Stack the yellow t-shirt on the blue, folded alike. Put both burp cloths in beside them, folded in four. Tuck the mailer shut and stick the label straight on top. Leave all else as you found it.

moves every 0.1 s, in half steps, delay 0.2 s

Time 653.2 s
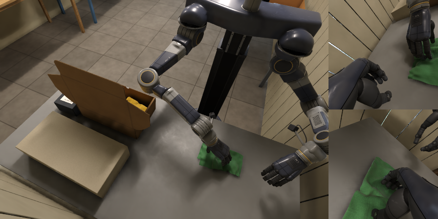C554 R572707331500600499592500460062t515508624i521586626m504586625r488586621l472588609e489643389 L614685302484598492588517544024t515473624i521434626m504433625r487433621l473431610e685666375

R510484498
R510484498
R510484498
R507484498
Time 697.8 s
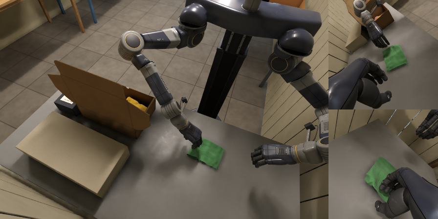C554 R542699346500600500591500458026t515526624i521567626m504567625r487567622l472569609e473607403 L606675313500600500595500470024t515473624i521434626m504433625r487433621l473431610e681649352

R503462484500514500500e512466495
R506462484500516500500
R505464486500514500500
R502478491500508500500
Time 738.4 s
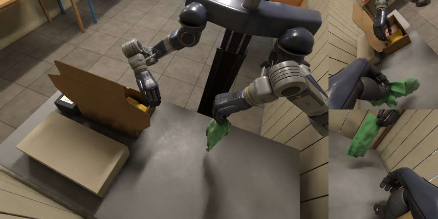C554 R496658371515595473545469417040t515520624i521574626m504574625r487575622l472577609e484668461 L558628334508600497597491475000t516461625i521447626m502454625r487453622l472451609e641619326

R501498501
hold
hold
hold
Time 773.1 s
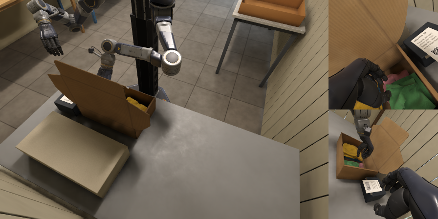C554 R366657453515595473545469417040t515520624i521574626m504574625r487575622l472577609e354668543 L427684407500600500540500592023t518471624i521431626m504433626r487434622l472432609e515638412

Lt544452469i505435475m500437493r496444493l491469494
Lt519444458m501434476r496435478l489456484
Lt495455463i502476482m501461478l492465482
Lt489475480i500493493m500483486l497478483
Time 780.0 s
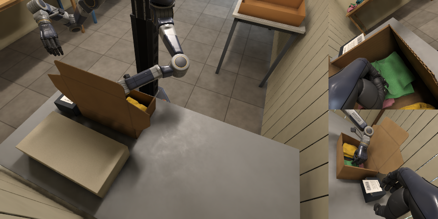C554 R366657453515595473545469417040t515520624i521574626m504574625r487575622l472577609e354668543 L435707404505599511593500463000t521456580i517452625m506456574r490460566l478462560e525646418

L504494487496500502500
L504496487
L505496486496500502500
L505494486e498490496
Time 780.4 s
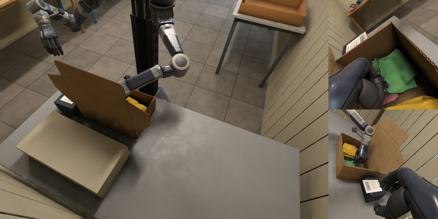C554 R366657453515595473545469417040t515520624i521574626m504574625r487575622l472577609e354668543 L435706401504600508593500463000t521456580i517452625m506456574r490460566l478462560e525646417

L503494484496500502500
L503494484496500502500
L505494486496500502500
L504492487496500502500
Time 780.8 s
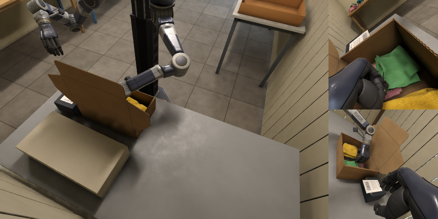C554 R366657453515595473545469417040t515520624i521574626m504574625r487575622l472577609e354668543 L436705397502600505593499463000t521456580i517452625m506456574r490460566l478462560e525645417

L501484493496498502500
L500476500496496502500
L499470501496496502500
L500470500496496502500
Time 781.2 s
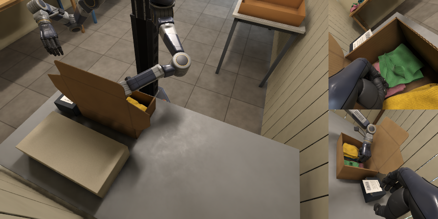C554 R366657453515595473545469417040t515520624i521574626m504574625r487575622l472577609e354668543 L436701395501600502594499465000t521456580i517452625m506456574r490460566l478462560e527643417

L501472501497496500500
L500470503499494501500e508482497
L498466511499486501500e515478498
L498464520500476500500e523478502
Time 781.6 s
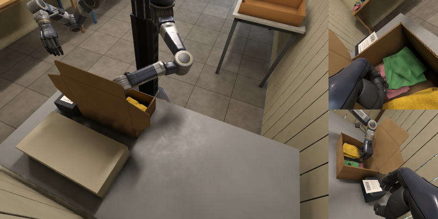C554 R366657453515595473545469417040t515520624i521574626m504574625r487575622l472577609e354668543 L435694395500600500595500470000t521456580i517452625m506456574r490460566l478462560e529640416

L498464523500472500500e524476503
L497464524500472500500e520472502
L497462521500472500500e518468500
L497462521500472500500
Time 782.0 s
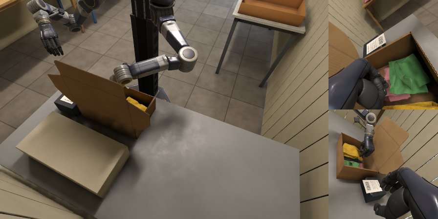C554 R366657453515595473546469417040t515520624i521574626m504574625r487575622l472577609e354668543 L435687400501600500599499488000t521456580i517452625m506456574r490460566l478462560e534634417

L498464523500472500500
L497466521500474500500
L498478514501484501500
L500492506501494501500
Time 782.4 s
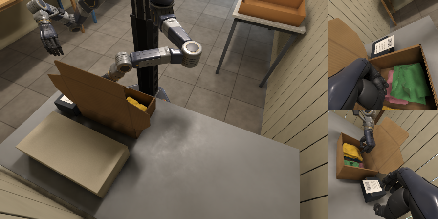C554 R366657453515595473545469417040t515520624i521574626m504574625r487575622l472577609e354668543 L434679404501600499600500510000t521456580i517452625m506456574r490460566l478462560e536627417

hold
hold
hold
hold
Lt500500508i499491502m500500504r500500501
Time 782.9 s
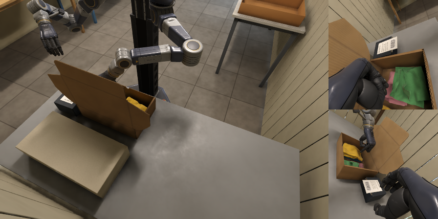C554 R366657453515595473545469417040t515520624i521574626m504574625r487575622l472577609e354668543 L434679405500600500599500511000t521456580i517452625m506456574r490460566l478462560e537626417

Lt498508529i499473504m499495522r500501513l500501505
Lt495532542i500456502m498472543r499493537l500499526
Lt495550532i502457499m499449542r498456552l497475545
Lt497544513i502467496m499450525r498439539l493440536
Lt499526500i502480496m500467507r499450515l495439513
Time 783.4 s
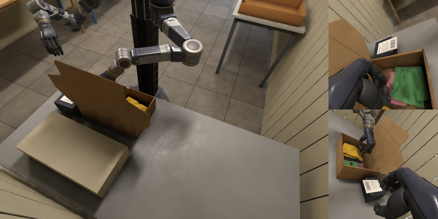C554 R366657453515595473545469417040t515520624i521574626m504574625r487575622l472577609e354668543 L434679404500600500599500511048t516485623i517415629m504430619r488449608l477459590e537627417

Lt499511498i503489497m500484500l499465497
Lr500488498l501489496
Lm500496500l500495497
L501500501500498500500t500497501i500507501m500505500r500502499l500502501
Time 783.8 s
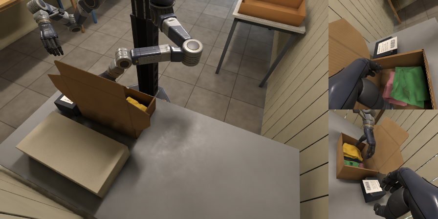C554 R366657453515595473545469417040t515520624i521574626m504574625r487575622l472577609e354668543 L434679405500600500599500511096t515511623i521395624m504395625r487398623l472399604e537627417

L503500503499492499500t500489501i500515501m500512500r500511499l500509504
L502500504499486499500t500489501i500514501m500512500r500511500l500511505
L502500504501482499500t500488500i500511500m500512500r500511500l500512503
L502500504501482499500t500489500i500511500m500512500r500512500l500512501e497488497
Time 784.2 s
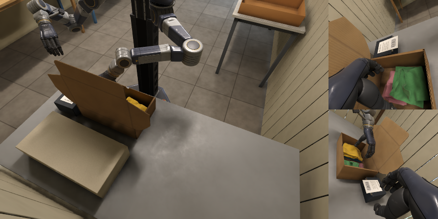C554 R366657453515595473545469417040t515520624i521574626m504574625r487575622l472577609e354668543 L434679405501600500599499517080t515502625i521409626m504405625r488405622l473409608e537626417

L502502504500484500500t500488500i500510500m500512500r500511500l500510500
L502502504500484500500t500489500i500511500m500512500r500512500l499509499
L502502504500482497500t500490500i500512500m500512500r500512500l500510500
L502502504501482496500t500490500i500511500m500512500r500512500l500504500e490486493
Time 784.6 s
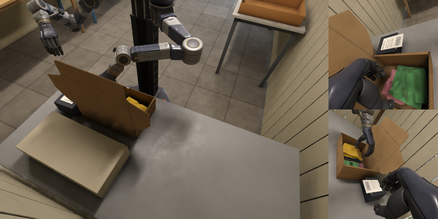C554 R366657453515595473545469417040t515520624i521574626m504574625r487575622l472577609e354668543 L434679405502600501595498532049t515487625i521424626m504422625r488421622l472425609e537624416

L502502504501482499500t500490500m500505500r500505500l500504500
L502502504501482499500t500495500i500502500m500502500r500505500
L502502504500484497500t501492498i500505498m500504499
L502502504500484497500t500497500i501500500m500503500
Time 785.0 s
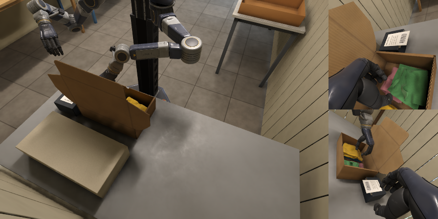C554 R366657453515595473545469417040t515520624i521574626m504574625r487575622l472577609e354668543 L434680406503600502590496543031t515477625i521432626m504430625r488430622l472430609e535622415

L502502504501482499500t500494499i500503500m500501500
L502502504501482499500t501487497i500506499m500502499
L502500504499484499500t500501500i500499500m499500500e488496495
L502500504499484499500
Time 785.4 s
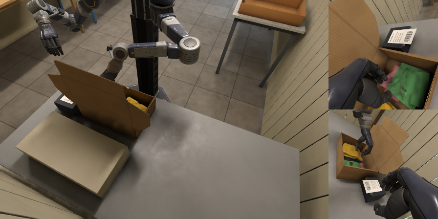C554 R366657453515595473545469417040t515520624i521574626m504574625r487575622l472577609e354668543 L434681407505600503583494556015t516466622i521438625m504434625r488432622l472430609e533622415

L503502503501482499500m500499501
L502502504501482499500
L502504504501484499500
L502506504503484497500e484498494
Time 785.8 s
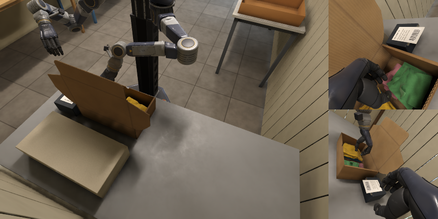C554 R366657453515595473545469417040t515520624i521574626m504574625r487575622l472577609e354668543 L434681407505600504575493565025t515473624i521433625m504433626r488432622l472430609e531622414

L503506503503484497500
L501506501503484497500
L503508503503484497500
L503508503501484499500
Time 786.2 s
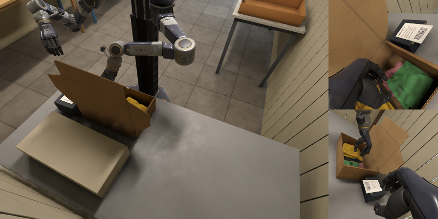C554 R366657453515595473545469417040t515520624i521574626m504574625r487575622l472577609e354668543 L435683407507600507567490574026t515474624i521433625m504432626r488432622l472430609e527622412

L502508504503484500500
L502506504504484498500
L502506504503484497500
L502508504503484497500e483500495
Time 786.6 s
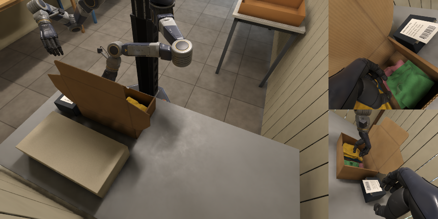C554 R366657453515595473545469417040t515520624i521574626m504574625r487575622l472577609e354668543 L435685408507599510557488581026t515474624i521433625m504432626r488432622l472430609e525624412

L503508503503484497500e486498495
L503506503503484497500
L502506504504484498500
L503506503503486500500
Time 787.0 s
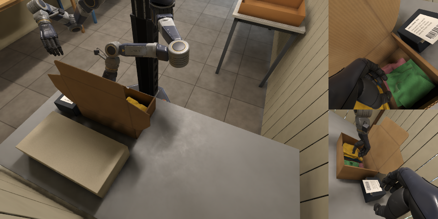C554 R366657453515595473545469417040t515520624i521574626m504574625r487575622l472577609e354668543 L435687409507599514544484588026t515474624i521433625m504432626r488432622l472430609e521624411

L503504503501492499500
hold
hold
hold
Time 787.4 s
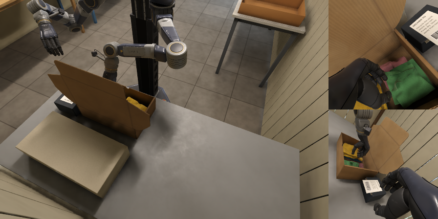C554 R366657453515595473545469417040t515520624i521574626m504574625r487575622l472577609e354668543 L435687409507599516539483590026t515474624i521433625m504432626r488432622l472430609e520625410

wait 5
L501518501
L501536501
L500540503
L503540503e499514501
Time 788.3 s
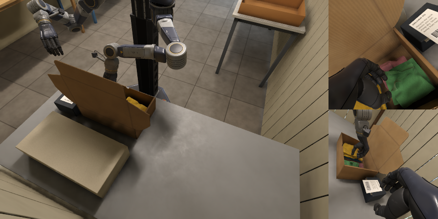C554 R366657453515595473545469417040t515520624i521574626m504574625r487575622l472577609e354668543 L435693409507599516540483590026t515474624i521433625m504432626r488432622l472430609e520628411

L503540503
L500538503
L500530503
L501518501
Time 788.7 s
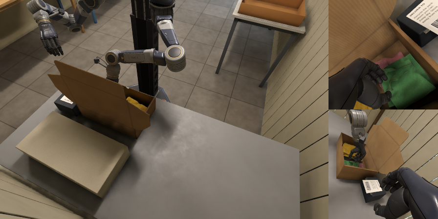C554 R366657453515595473545469417040t515520624i521574626m504574625r487575622l472577609e354668543 L435701409507598516540483590026t515474624i521433625m504432626r488432622l472430609e519632411

L503514503
L503514500
L503516500
L501516501
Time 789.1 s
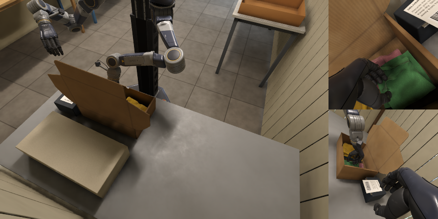C554 R366657453515595473545469417040t515520624i521574626m504574625r487575622l472577609e354668543 L435705409507599516540483590026t515474624i521433625m504432626r488432622l472430609e519634412

hold
hold
hold
hold
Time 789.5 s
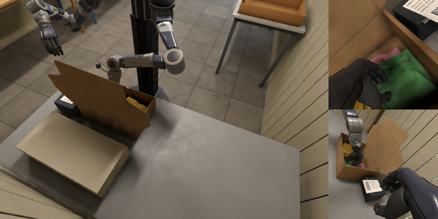C554 R366657453515595473545469417040t515520624i521574626m504574625r487575622l472577609e354668543 L435707409507599516540483590026t515474624i521433625m504432626r488432622l472430609e519636412

L501498501501500501500t500496501i500505500m500506500r500505500l500505500
hold
Lt500495500i500505500m500506500r500506500l500505500
Lt500494500i500505500m500506500r500506500l500505500
Lt500494500i500505500m500506500r500506500l500505500
Lt500495500i500505500m500506500r500506500l500506500
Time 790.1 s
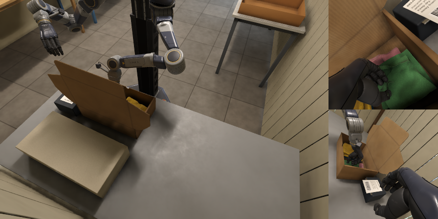C554 R366657453515595473545469417040t515520624i521574626m504574625r487575622l472577609e354668543 L435707409507598516540482590015t515469625i521439625m504439626r488438622l472436609e519636412

Lt500494500i500506500m500506500r500506500l501506500
Lt500494500i500506500m500506500r500506500l501506500
Lt500494499i500506499m500506499r500506500l500506500
Lt500493499i500506499m500506499r500506500l500505500
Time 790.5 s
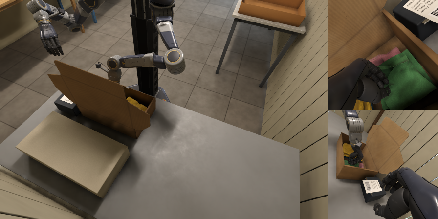C554 R366657453515595473545469417040t515520624i521574626m504574625r487575622l472577609e354668543 L435707409507598516540482590000t515461625i521446626m504448626r488447622l473444609e519636412

Li500505499l500505500
Li500505499
Li499503499m500501499
Lt501484493i498510496m501505497
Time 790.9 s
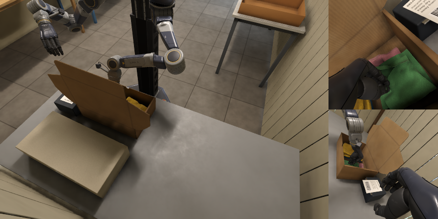C554 R366657453515595473545469417040t515520624i521574626m504574625r487575622l472577609e354668543 L435707409507598516540482590000t515459625i522449626m504452626r487453622l472450610e519636412

Lt503471486i498517493m501508496
L501496499t505464479i498522489m501511494
L500494494497500500500t505465480
L498492493496500502500t506466481
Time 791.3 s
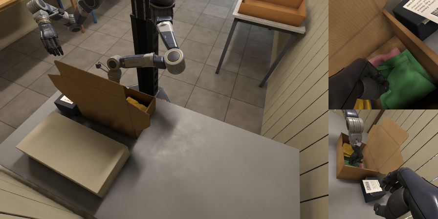C554 R366657453515595473545469417040t515520624i521574626m504574625r487575622l472577609e354668543 L435706409507598516540482590000t514456624i519449626m504453625r487453622l472451609e519636412

L498492493496500502500
L498492493
L498492493497498500500e493490496
hold
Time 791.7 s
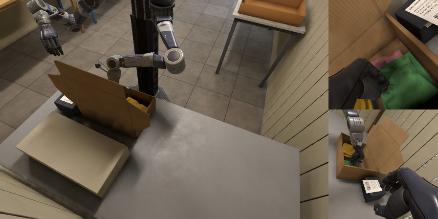C554 R366657453515595473545469417040t515520624i521574626m504574625r487575622l472577609e354668543 L434705407506599514540485591000t514454623i521449626m505453625r488453622l472451609e519635412

hold
hold
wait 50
L498498496499502501500
L498496490497502503500
